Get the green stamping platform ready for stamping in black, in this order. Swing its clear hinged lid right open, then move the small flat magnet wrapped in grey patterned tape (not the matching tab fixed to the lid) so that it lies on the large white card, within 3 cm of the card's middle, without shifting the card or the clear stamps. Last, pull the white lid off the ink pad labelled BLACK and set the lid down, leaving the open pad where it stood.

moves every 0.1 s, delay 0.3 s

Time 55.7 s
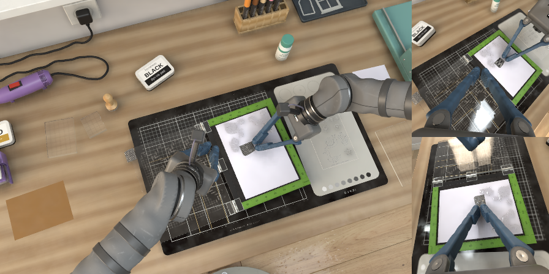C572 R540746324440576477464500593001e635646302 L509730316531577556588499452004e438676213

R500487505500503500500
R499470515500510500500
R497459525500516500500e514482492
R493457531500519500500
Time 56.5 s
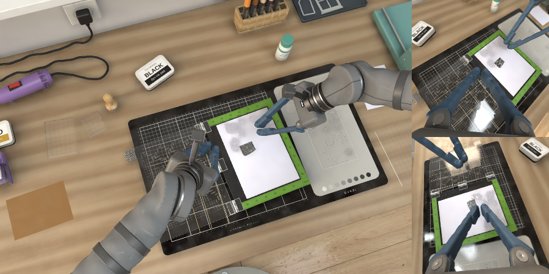C572 R539733332437577488481500598004e640642299 L509730316531577556588499452004e438676213

hold
hold
L488509501496496495500
L477517502492493490500
L466520504490489485500
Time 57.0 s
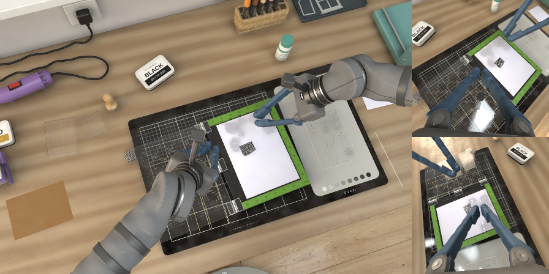C572 R538730335436577492488500599004e641640299 L509730316531577556588499452004e438676213

L463517505491487483500
L461513507492485483500
L460509509494484483500
L460504511495483483500
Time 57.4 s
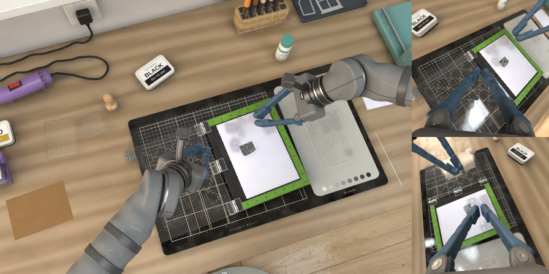C572 R538730335436577492488500599004e641640299 L503734317535577553590488458004e437678211

L460501512497483484500
L460497512498482484500
L462495512500482484540
L463491512501482484540
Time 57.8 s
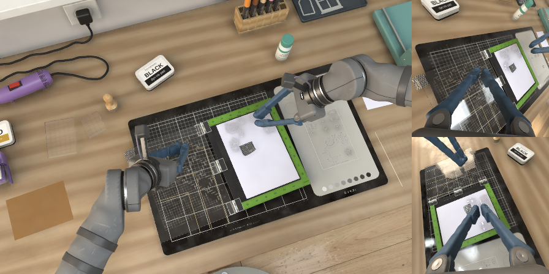C572 R538730335436577492488500599004e641640299 L490738319541574554591467476004e435683206

L464490511501482484540
L467488511502482484540
L469489509502482484540
L471489507502482484540
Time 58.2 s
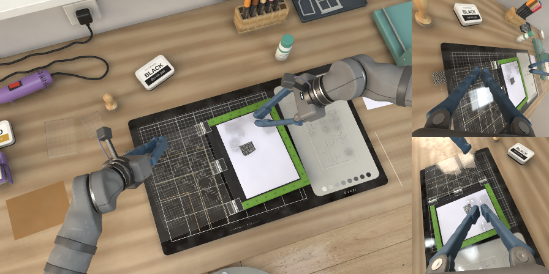C572 R538730335436577492488500599004e641640299 L477736323542567562586450495004e434686201

L474489505502482484500
L479489502501482484500
L482492500501482484500
L485494496500482484500
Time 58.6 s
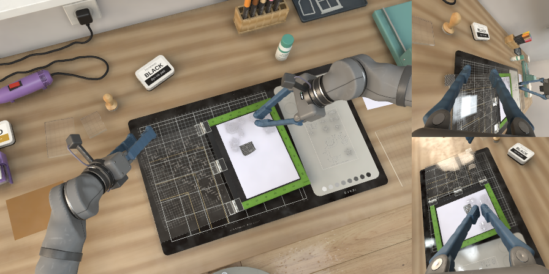C572 R538730335436577492488500599004e641640299 L466732326540557572575434511060e433690196

L488498493499482483500
L491501489497483483500
L493506485496483484500
L495510480494483485500
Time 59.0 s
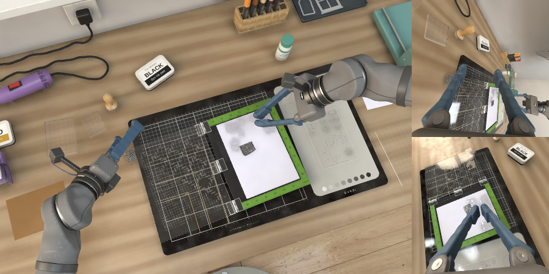C572 R538730335436577492487500599004e641640299 L459729326534550580557422524070e434695190

L497515476492483485500
L498519472491483485500
L499522471490484487500
L501525479492489491500
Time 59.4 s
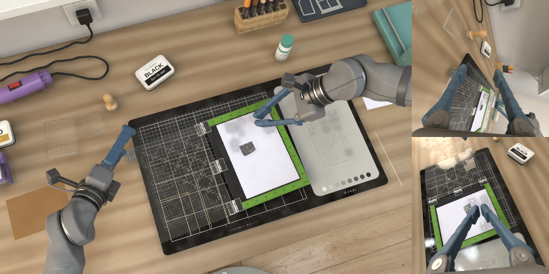C572 R538730335436577492487500599004e641640299 L457731321527547584535414537070e436701183

L503525490
L506520498
L507512501
L508505502
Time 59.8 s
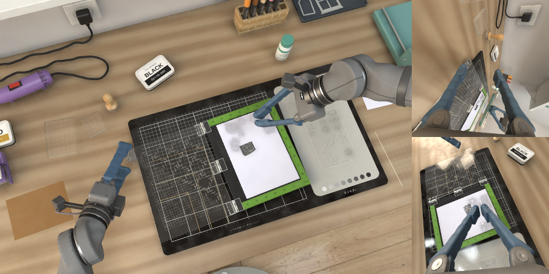C572 R538730335436577492487500599004e641640299 L457738312519552583514415551070e440708175

L507502503
L505500502
hold
L500497499
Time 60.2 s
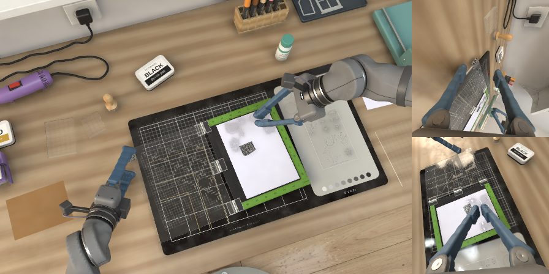C572 R538730335436577492488500599004e641640299 L459743312519553583512415552070e443710175

L496494498
L495494498
hold
hold
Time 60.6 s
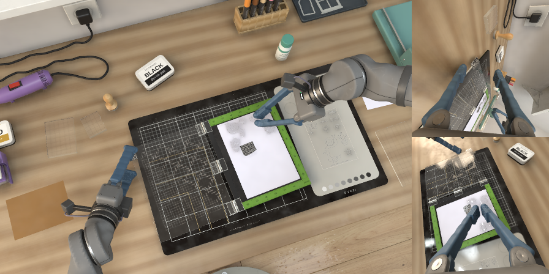C572 R538730335436577492487500599004e641640299 L459743312518554582512416552070e443710175

hold
L503503501
L506506502
L509506503
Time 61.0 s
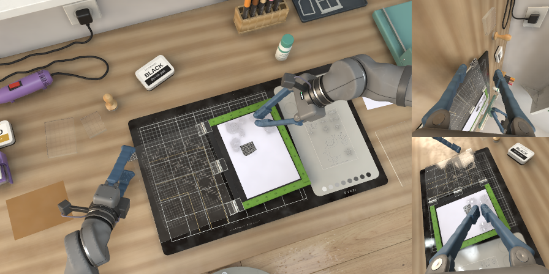C572 R538730335436577492488500599004e641640299 L458741312519553582512415552070e442710175

L508503503
hold
hold
L500497499
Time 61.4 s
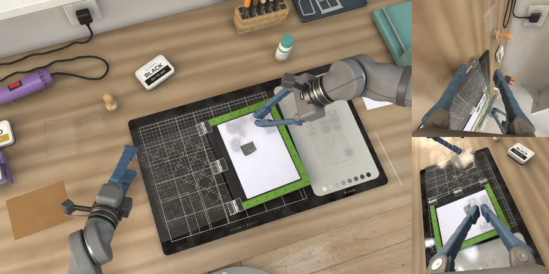C572 R538730335436577492487500599004e641640299 L459743313519553583512415552070e443710175

L496493498
L495493498
hold
hold
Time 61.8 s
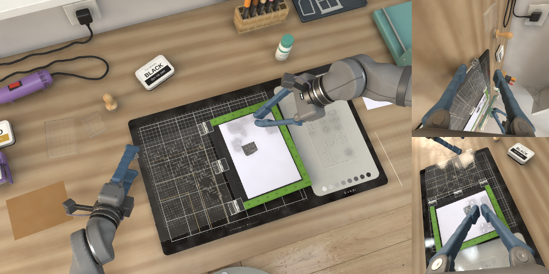C572 R538730335436577492487500599004e641640299 L460742313519554582512416552070e444711175

hold
hold
R484501509501508502500 L496488511500504500500
R472503517501514504500 L494478521500507500500e482477525
R472503516501513504500 L494478521500507500500e473469525
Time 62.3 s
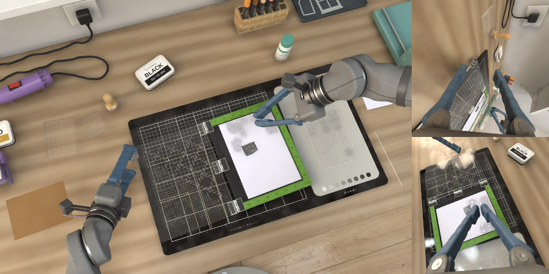C572 R538730335436577492488500599004e641640299 L459741312519553582512415552070e443710175

L497487512e469467516
Le468467508
Le469466506
Le472465507
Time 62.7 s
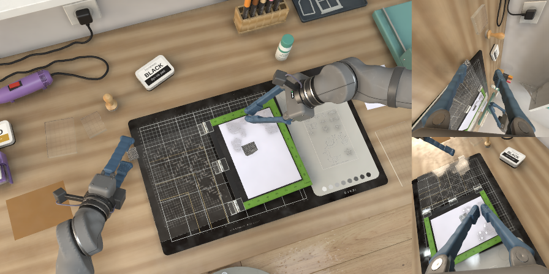C572 R532731339434575499498499600004e637640301 L457736317523553581515415551070e438704181

Le474464508
Le477464509
Le480464511
Le483464512
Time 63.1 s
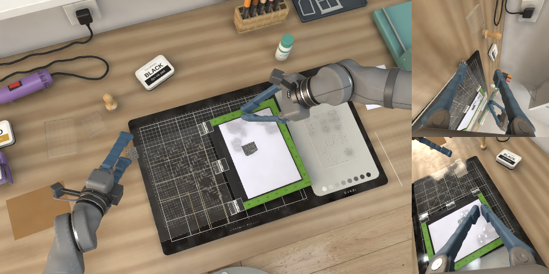C572 R530731339433574502501499600004e636640302 L457734318524553581516415551070e428693183

Le485464513
L501500499e488466513
Le491471512
Re497495502
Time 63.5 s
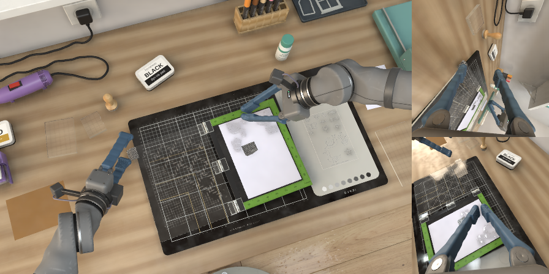C572 R530731339433574502501499600004e636640302 L457734318524553581515415551070e421682186

hold
R499500500500500500540e495491503 L501501501500501499500
R495501503500502501540 L502499505500503499500
R490501506501504501540 L502497509500505499500
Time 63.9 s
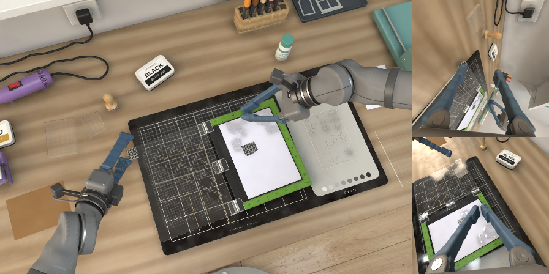C572 R530731339433574502501499600004e636640302 L457734318524553581516415551070e418672190

R486502508501506502540 L507497512499508499500
R485501509501507502540e490501506 L499495514499507500500
R484501509501508502540e490501506 L490493517500505501500
R484501509501508502540e487498507 L485491517500504502500e529437547
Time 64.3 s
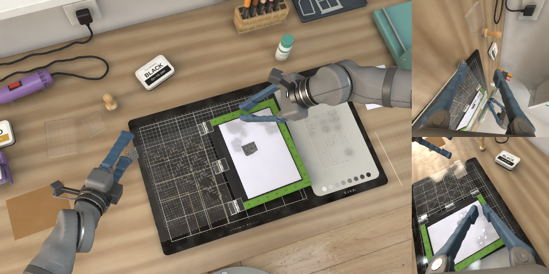C572 R529731340432574503503498600022e634638303 L458734319527553581516415550070e417668193

R477503512501511503540e475490513 L491491519500500501500e525465532
R469503516501514505540e455476520 L498491524500495501500e515494516
R467502518502514505540e447471521 L505494523500493500500e509507508
R474500516502512504500e455477515 L509497516500493499500e511501510
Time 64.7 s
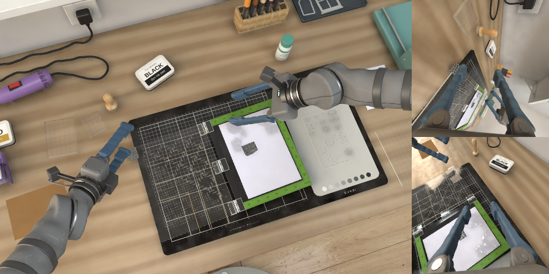C572 R524731343431572510511498599062e630638305 L456732325533552579519415548070e423646210

R483501515502510502500e469487510 L506499510500493499500e516488516
R487502513502509501500 L501500507500492500500e519481518
R486502511502508502500 L498500507501491501500e520482517
R486502509501508502500 L498500506501491501500e519484516
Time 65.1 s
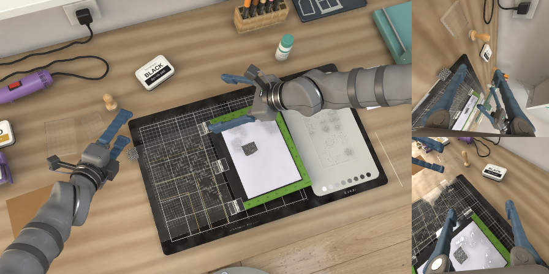C572 R513732348429568520526498597124e616631311 L457730332528552581517415549070e428643215

R481503511501510503500 L500500508501490501500e520487516
R472503516502514504500 L502499511501486500500e523489517
R463504521502517505500e455508508 L504500513501482500500e527493518
R457504525503520506500e453516506 L506500515500479500500e530495519
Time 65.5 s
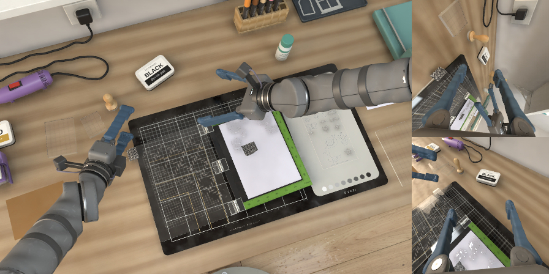C572 R508732352430566528535497594124e608630313 L458730334521551583512414550070e434638221

R455504527503522506500e454524504 L505500513500481500500e529497518
R454504527503522506500e455530502 L503501508500487500500e520498512
R460504523502520505500e462530500 Le511499506
R474503514502513504500e475522499
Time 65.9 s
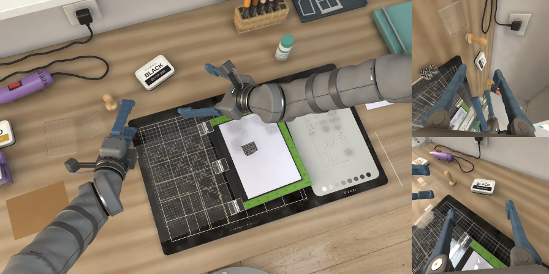C572 R497734358433562541551498586124e595632315 L459729338506550586503413550070e442636227

R488502506501507502500e489512499
R497500502e497505500
Re500502500
hold
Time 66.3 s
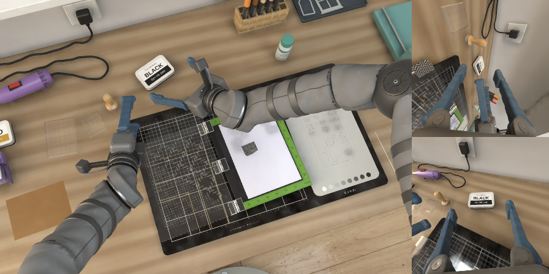C572 R483735365441557557569500572124e582641315 L460729340497550587498413550070e447635230

R500501501
R492509508e494513499
R483520517e485528496
R478526521e480537494
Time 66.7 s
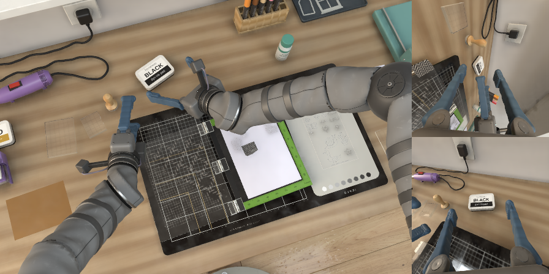C572 R482735366441556559571500571124e581642315 L460729340497550587498413550070e447635230

R480526521e478535492
R484520517
R488516513
R491513510
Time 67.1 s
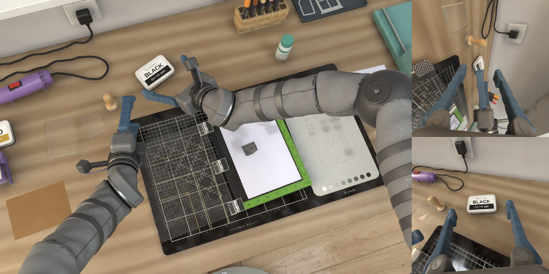C572 R478740370442556558571500571124e577649314 L460729340496550587498413550070e447635230

R492511508
R494508506
hold
hold
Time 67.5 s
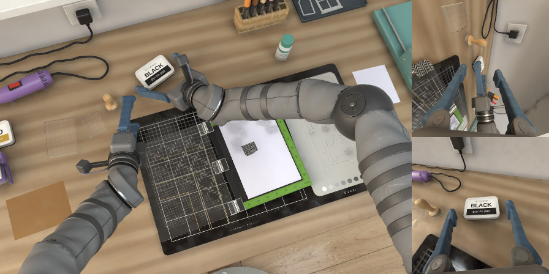C572 R473746375441556558571500571124e571657311 L460729340496550587498413550070e447635230

R500501500500500500460
R500501499500500500460
R500500500500500500460
R500500500
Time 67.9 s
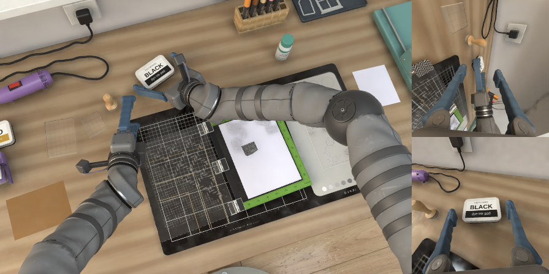C572 R472748376441556559571500571124e568659310 L460729340497550587498413550070e447635230

hold
R500500500500500500472
hold
hold
hold
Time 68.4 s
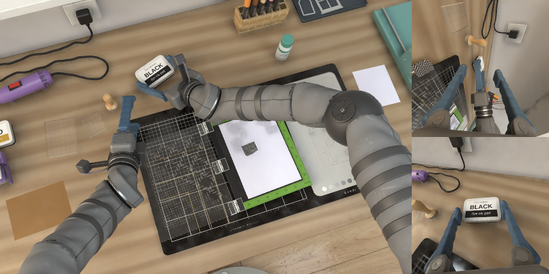C572 R472748376441556559571500571097e568659310 L460729340497550587498413550070e447635230

hold
R499497496500493500500 L500505506e500510500
R498495493500486500500 L500511511e500521500
R498495490500481500500 L500516515e501530500
R498497489500478501500 L500517516e503533500
R498499488500477501500 L500516516e505532499
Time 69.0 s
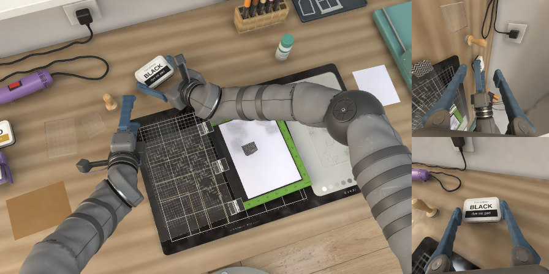C572 R471748376439556556568500573096e569659310 L460730341497550587498413550070e447636230

R498500488500477500500 L500515516e506532499
R499500488500477500500 L500515515e507530499
R499500488500477500500 L500514514e509529499
R500500488500477501500 L500512513e511526500
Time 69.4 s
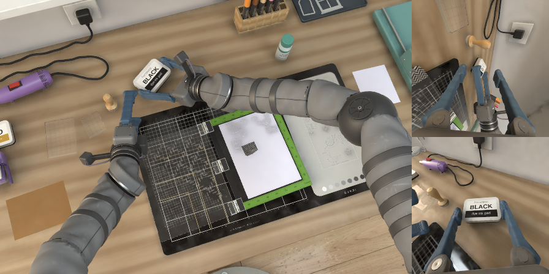C572 R470747372427556540548500588096e576662311 L460736347497550586498414550070e448646230

R500500488500477501500 L500510512e511523500
R499500487500477501500 L500508510e511519500
R499499488500478500500 L501506508e509515500
R499499491500485500500 L501505507e509513500
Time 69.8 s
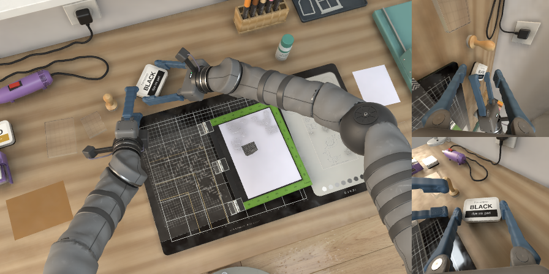C572 R470747368420556519523500597096e579669309 L460740352497550586498413550070e451656230

R499499494499492500500 L501504507e509512501
L501504508e512512501
R500499499500499500500 L501502510e514511502
L501501510e515510503
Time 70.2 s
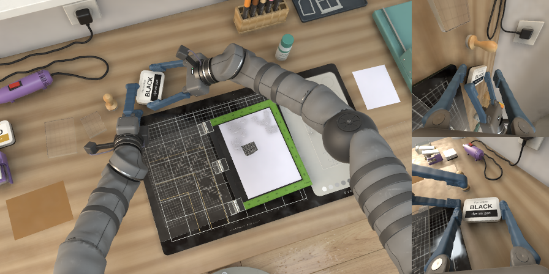C572 R470747364417556501501500600096e572673306 L460742355497550587498413550070e454661230

L502501509e514509502
R500499501 L502501506e511508501
R500499500 L501501505e509508500
R500498499 L501501504e507508500
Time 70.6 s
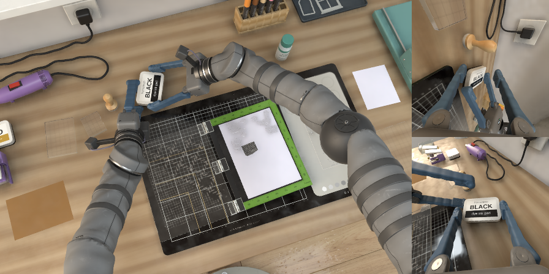C572 R470747364417556499499500600096e570673306 L460742358497550586498414550070e458664231

L501501504e506508499
Le504508499
hold
hold
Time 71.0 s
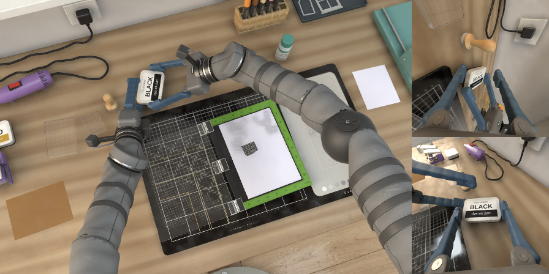C572 R470747365417556501500499600096e571673306 L460742359497551586498414551070e461665232

hold
hold
L500501495
L499500489
L499500488
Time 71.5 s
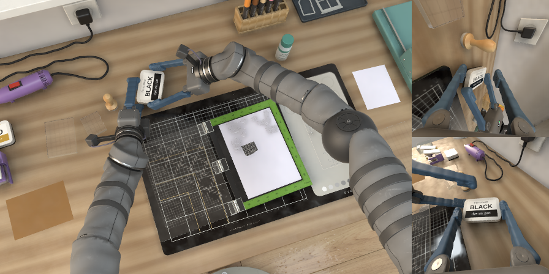C572 R470746365417556501500499600096e571672306 L460742359497551586498414551070e461666232

hold
L500500497500500500500
hold
hold
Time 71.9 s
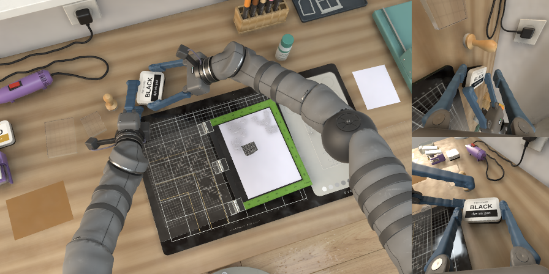C572 R470746364417556499499500600096e571672306 L460743356497550586498414550069e457665230

hold
L499489487
L498476475
R500501500 L496464465
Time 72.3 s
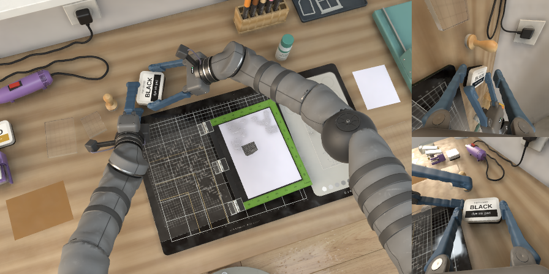C572 R470746364417556499499500600096e571672306 L460742356497550586498413550070e456664230

R500502500 L499458463500500500500
R500503500 L500456463
R500502500500501500500 L501454463
R500502504500506500500 L501454463
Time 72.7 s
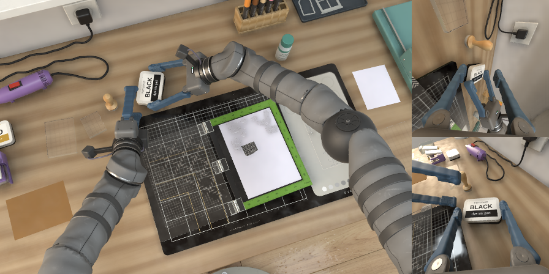C572 R470746364417556499499500600096e571672306 L459737349496550586498413550070e445656227

R501501507500513500500 L501456466
R501500510500517500500 L501469476
R501500510500519500500 L500483487
R501500511500519500500
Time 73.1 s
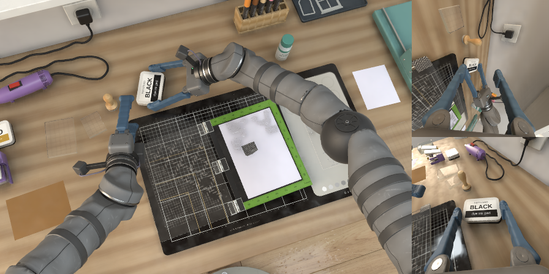C572 R470747364417556501501500600096e571673306 L460722337496550586498413550070e433640220

R502500510500519500500
R502499510500519500500
R502500510500519500500
R501499511500520500500
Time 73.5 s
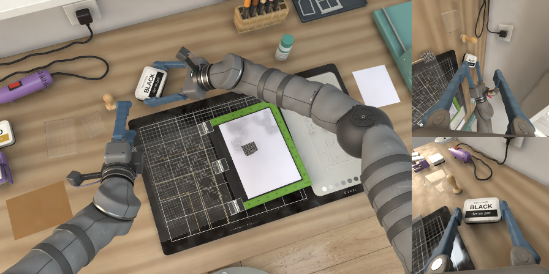C572 R470747368419556518521500598096e578671308 L460714330496550586498414550070e428633216

R501500511500520500500
R502500511500520500500
R504500511501519500500
R504500511501519499500
